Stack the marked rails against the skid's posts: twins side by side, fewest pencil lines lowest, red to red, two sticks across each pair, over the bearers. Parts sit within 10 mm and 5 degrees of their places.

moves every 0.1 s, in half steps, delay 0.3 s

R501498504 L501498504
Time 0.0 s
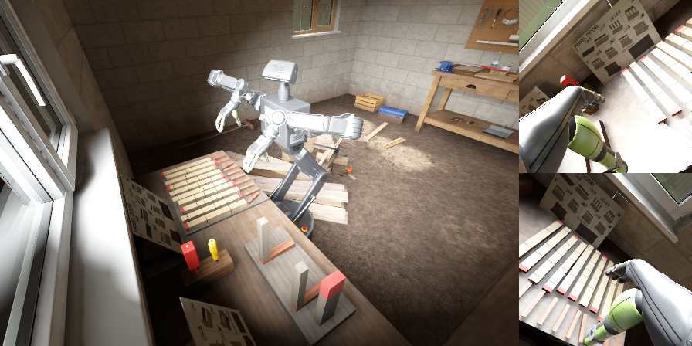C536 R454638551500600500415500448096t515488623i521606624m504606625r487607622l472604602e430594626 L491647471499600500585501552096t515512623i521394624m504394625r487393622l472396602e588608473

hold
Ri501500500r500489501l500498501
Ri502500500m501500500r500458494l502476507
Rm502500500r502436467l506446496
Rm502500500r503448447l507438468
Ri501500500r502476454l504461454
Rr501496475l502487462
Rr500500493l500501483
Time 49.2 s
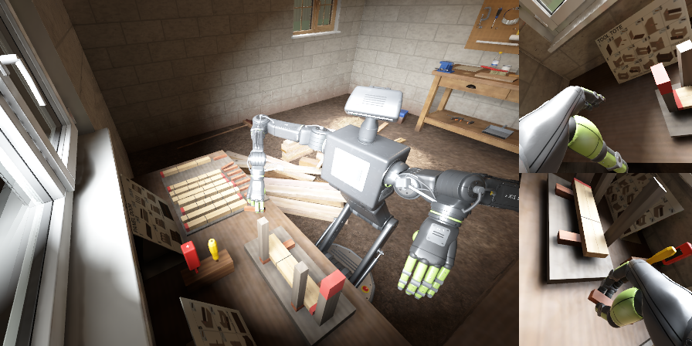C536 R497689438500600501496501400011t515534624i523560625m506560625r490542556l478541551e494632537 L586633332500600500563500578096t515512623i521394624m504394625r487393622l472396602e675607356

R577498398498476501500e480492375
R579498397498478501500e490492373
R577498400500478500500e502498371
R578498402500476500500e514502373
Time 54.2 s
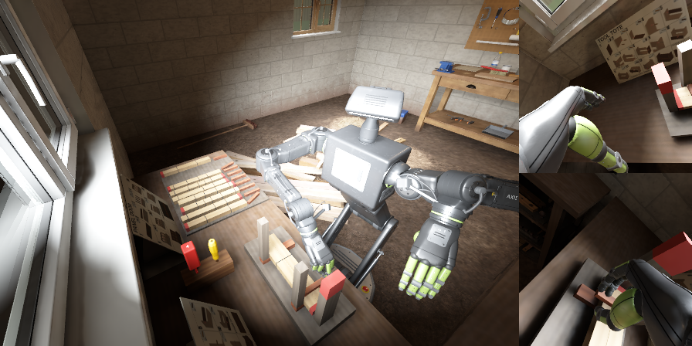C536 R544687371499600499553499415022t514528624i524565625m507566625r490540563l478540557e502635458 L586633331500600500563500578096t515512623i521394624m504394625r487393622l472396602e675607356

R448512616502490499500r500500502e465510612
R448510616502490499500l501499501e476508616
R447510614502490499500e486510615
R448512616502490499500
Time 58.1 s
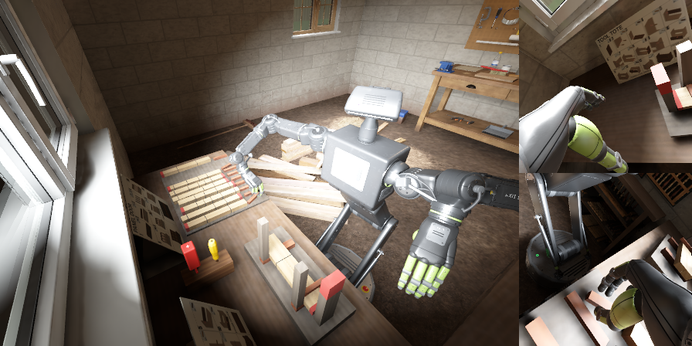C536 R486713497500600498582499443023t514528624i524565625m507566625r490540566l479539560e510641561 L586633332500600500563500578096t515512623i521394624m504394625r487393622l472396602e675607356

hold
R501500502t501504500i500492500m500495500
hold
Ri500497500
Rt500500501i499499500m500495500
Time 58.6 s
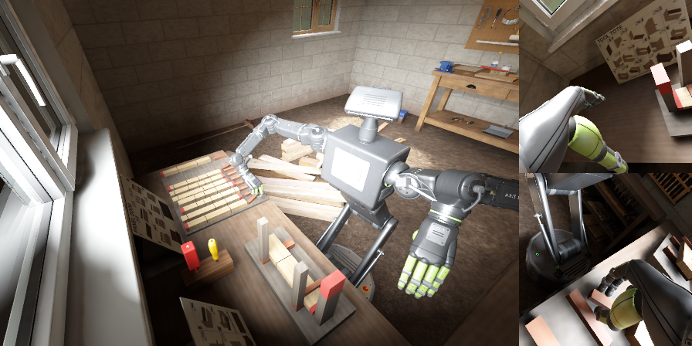C536 R486715497500600498582499443021t514529624i524564625m507565625r490540566l479539560e510641560 L586633332500600500563500578096t515512623i521394624m504394625r487393622l472396602e675607356

Rt501503499i499499499m500498499l500500499
Rt501509497i499495499m499496498r500500497l500500498
Rt502515495i499493498m499495497l501500497
R502494499t501514496r500500497
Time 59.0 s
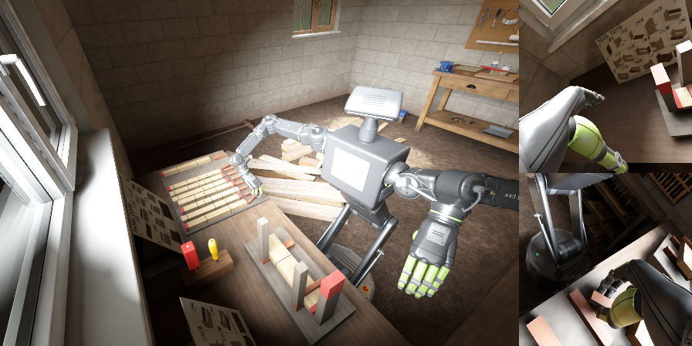C536 R486715498500600498582499443015t515530624i524560625m507560625r490540566l479539560e510641560 L586633332500600500563500578096t515512623i521394624m504394625r487393622l472396602e675607356

R502470499i499492498m500494498r500500497l501501497
R501442497r500500497
R508426486l500500498
R517424472r500500497l500500498
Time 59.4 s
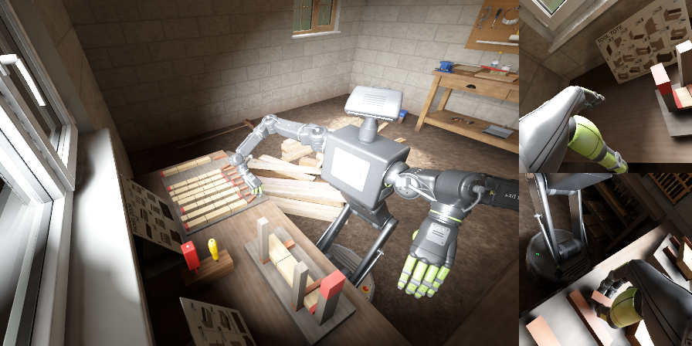C536 R486714498500600498582499443012t515533623i524559625m506560625r490540563l479539557e510641560 L586633332500600500563500578096t515512623i521394624m504394625r487393622l472396602e675607356

R530434444500502500500
R541446418500506500500r500501497l500501498e478494481
R547454403500512500500e470496471
R544458397500518500500e466496466
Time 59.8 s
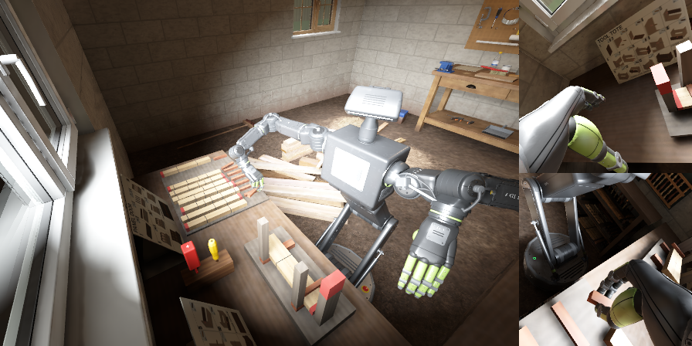C536 R489699493499600498582500443011t515533624i524558625m506559625r490540560l479539554e512639562 L586633332500600500563500578096t515512623i521394624m504394625r487393622l472396602e675607356

R546462395500522500500r499501499l500501499
R545464393500524500500
R545474393499524498500
R546484390497522499500i498493497r500501499l500501499
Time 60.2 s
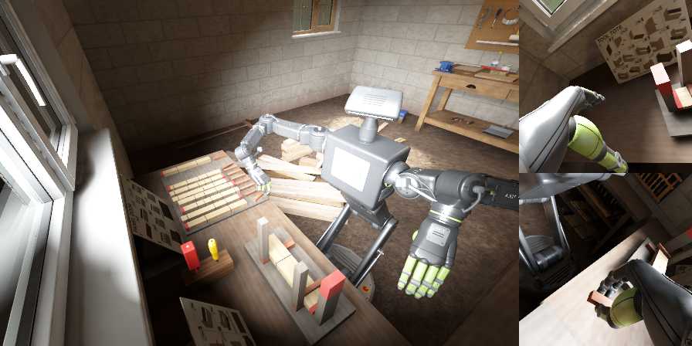C536 R498690472499600499576500435011t515533624i524558625m506559625r490541557l479540553e506638556 L586633332500600500563500578096t515512623i521394624m504394625r487393622l472396602e675607356

R546494390498518501500e455498416
R546500390500516500500e457492403
R546506390500514500500e462492395
R547512392498514501500
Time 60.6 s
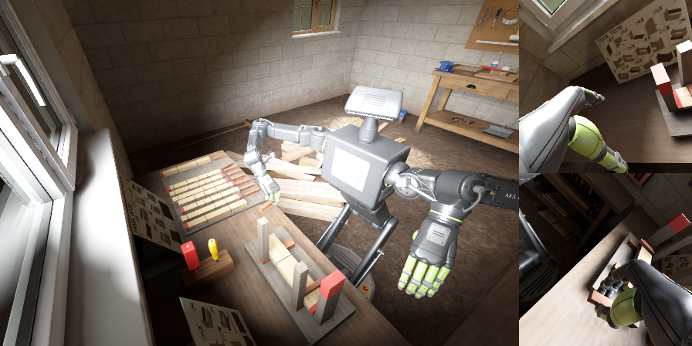C536 R508685449500600499564500423011t515533624i523558625m506559625r490542557l478542551e497638542 L586633332500600500563500578096t515512623i521394624m504394625r487393622l472396602e675607356

R545514399498512501500
R541514410498508501500
R530512433498506501500
R519508459
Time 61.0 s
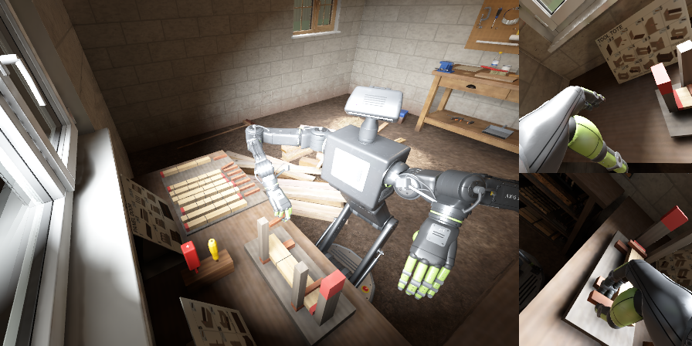C536 R519687425500600500556500417011t515533624i523559625m506559625r490542556l478542551e488637520 L586633331500600500563500578096t515512623i521394624m504394625r487393622l472396602e675607356

R508504482498502501500
hold
hold
hold
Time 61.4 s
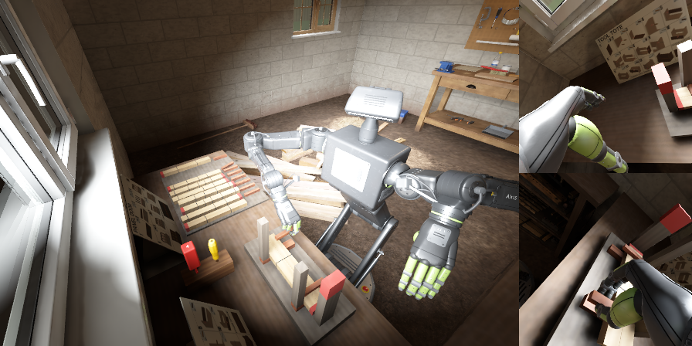C536 R525689412500600500553500415011t515533624i523559625m506559625r490542556l478542551e487638503 L586633331500600500563500578096t515512623i521394624m504394625r487393622l472396602e675607356

hold
hold
hold
R498500505
hold
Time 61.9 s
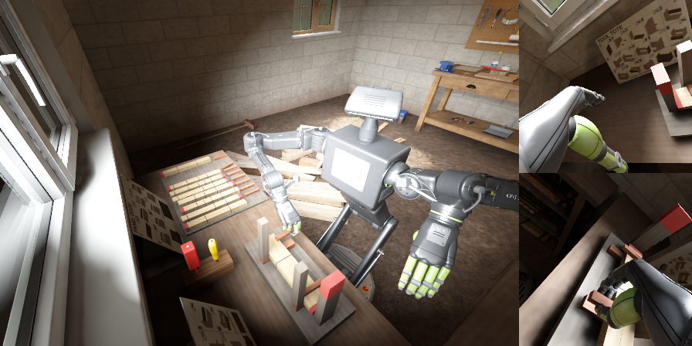C536 R525689412499600499553500415011t515533624i523559625m506559625r490542556l478542551e487638503 L586633332500600500563500578096t515512623i521394624m504394625r487393622l472396602e675607356

hold
hold
R489500489500502500500
R476504475500504500500e500498483
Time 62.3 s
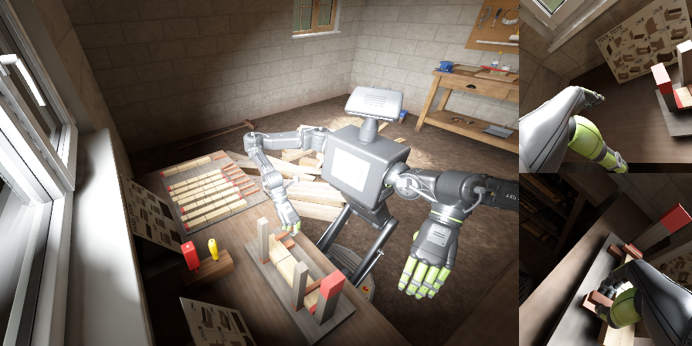C536 R524689412499600499553500415011t515533624i523559625m506559625r490542556l478542551e487638503 L586633331500600500563500578096t515512623i521394624m504394625r487393622l472396602e675607356

R466510468500506500500
R468514467498506501500
R477516479
R488514490
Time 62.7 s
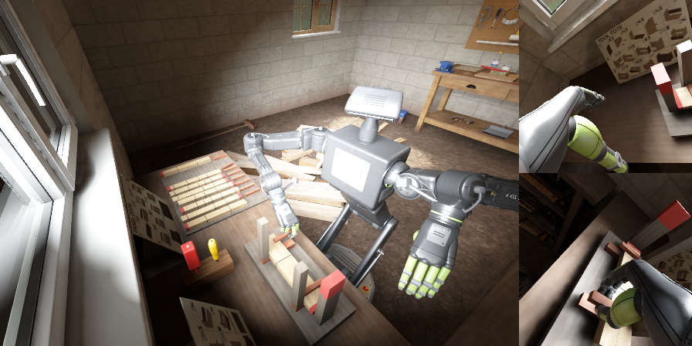C536 R522690409499600500552500414011t515533624i523559625m506559625r490542556l478542551e487638501 L586633332500600500563500578096t515512623i521394624m504394625r487393622l472396602e675607356

R495516498
R501516502
hold
Rt500513496m500495498r500501499
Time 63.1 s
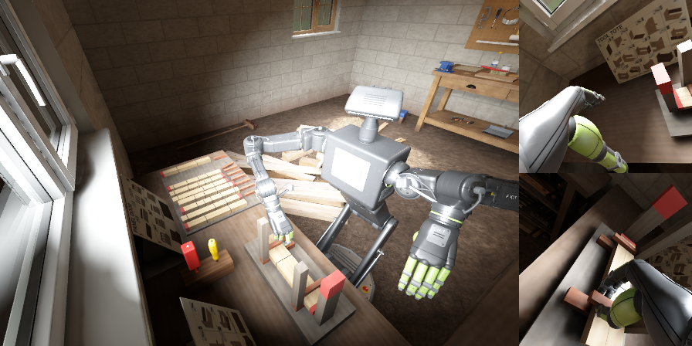C536 R516694403499600499549500413011t515533624i523559625m506559625r490542556l478542551e487640497 L586633331500600500563500578096t515512623i521394624m504394625r487393622l472396602e675607356

hold
hold
Rt500507498i500496499m500498499
R499498503t501500500i500501500m499500500r500499500
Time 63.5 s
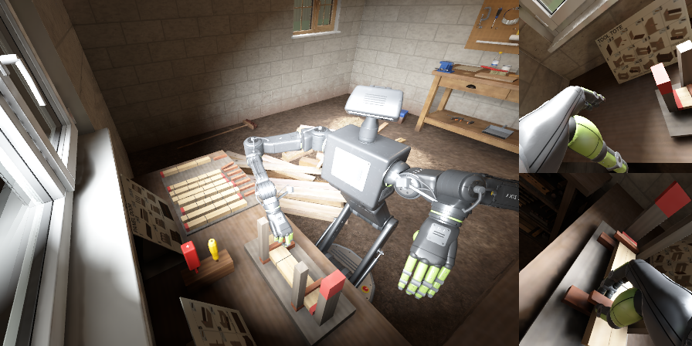C536 R517696403499600499549499413011t515532624i523558625m506559625r490543556l478542551e487642497 L586633332500600500563500578096t515512623i521394624m504394625r487393622l472396602e675607356

Rt500498500i500502500m500502500
Rt500496500i500504500m500504500
Rt500497500
Rt500498500i500504500m500503500r500500501
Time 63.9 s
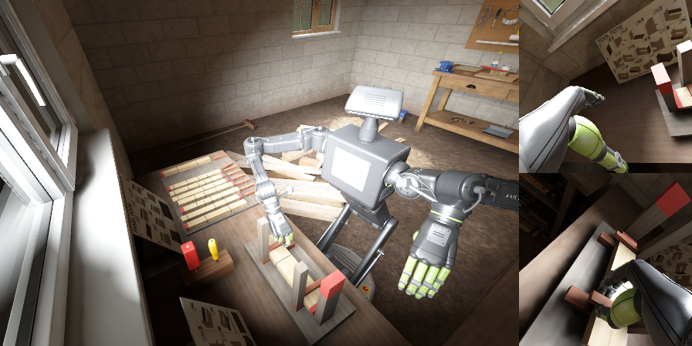C536 R516696403499600499549499413013t515531624i523559625m506560625r490543556l478542551e487642497 L586633332500600500563500578096t515512623i521394624m504394625r487393622l472396602e675607356

Rt501500500i500503500m500503500r500500503l500499501
Ri500503500r500499503l501498505
Rr500498507l500498504
R501498504r500500504l501498506
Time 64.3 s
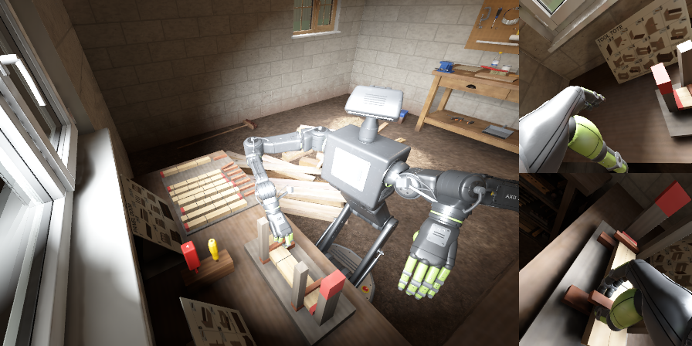C536 R516696403499600499549499413020t514528624i523563625m506564625r490542556l478542551e487642497 L586633331500600500563500578096t515512623i521394624m504394625r487393622l472396602e675607356

Rt500499501r500499503
Rr500500502l501500504
Rl500500502
Rr500500502
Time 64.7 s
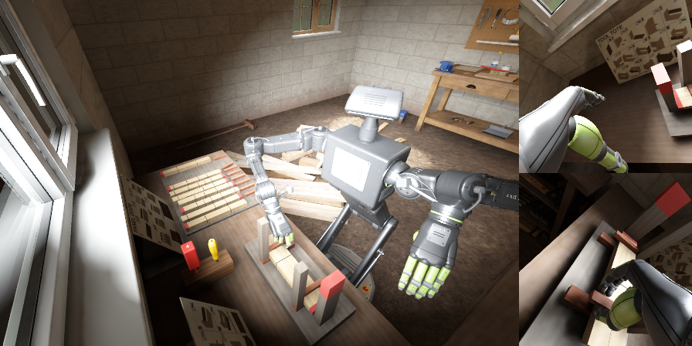C536 R516696403499600499549499413022t515528624i523565625m506566625r490540562l478540556e487642497 L586633332500600500563500578096t515512623i521394624m504394625r487393622l472396602e675607356

R501484502t500490500i500510501m500510501r500500502
R503460501
R507450512
R513458534i500503500
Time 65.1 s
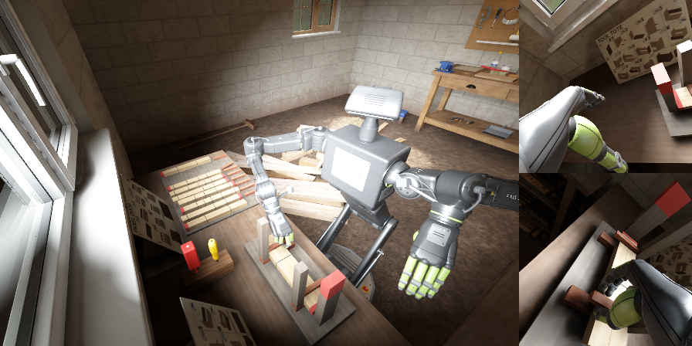C536 R516696403499600499549500413024t515527625i523566625m506566625r490540564l478539559e487642497 L586633331500600500563500578096t515512623i521394624m504394625r487393622l472396602e675607356

R508472548499506498500e496480546
R493486556499516498500e500484556
R473496559500528500500e503490570
R453502563500542500500e508494576
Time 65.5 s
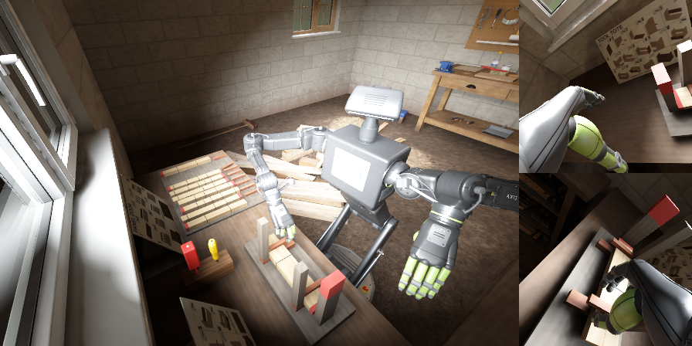C536 R518686409499600499548499412043t515518625i523575626m506576626r490540566l478539559e487637503 L586633331500600500563500578096t515512623i521394624m504394625r487393622l472396602e675607356

R441508563501550497500e512496583
R432510564499556498500
R431510565500556500500
R429508566500558500500
